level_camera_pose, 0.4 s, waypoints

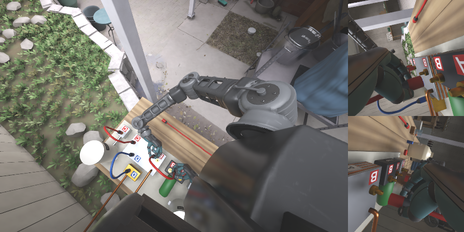R -122 740 -8, -16 42 -89, 99 4 -16, 17, tips 14 29 124, 24 62 125, 6 59 125, -10 43 56. L 5 743 -102, -89 42 -18, 22 3 -98, 17, tips 15 -32 124, 23 -65 125, 7 -62 124, -10 -43 56. Base. Camera 901, 0 95 31, 100 0 0
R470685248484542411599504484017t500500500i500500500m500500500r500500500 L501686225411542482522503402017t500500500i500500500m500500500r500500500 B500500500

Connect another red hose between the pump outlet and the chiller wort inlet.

R473685242484537409598500483002t501523492i497487495m500490495 L495685225411538476526500403002t502476491i498514495m499508496
